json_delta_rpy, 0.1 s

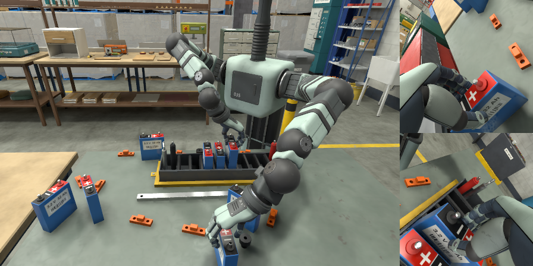R 349 96 144, 0 -3 -100, -74 67 -2, 24, tips 12 21 104, 15 58 105, 4 58 105, -10 57 102. L 661 302 107, 1 0 -100, -77 64 0, 39, tips 12 -14 105, 17 -65 106, 3 -65 105, -11 -65 102. Base. Camera 976 492 572, -66 -58 -47, -67 74 2

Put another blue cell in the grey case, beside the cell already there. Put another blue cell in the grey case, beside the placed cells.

{"right": {"position": {"x": -0.8, "y": -1.0, "z": -8.6}, "rotation": {"roll": 0.2, "pitch": -0.2, "yaw": 0.0}, "grip": 0.11}}
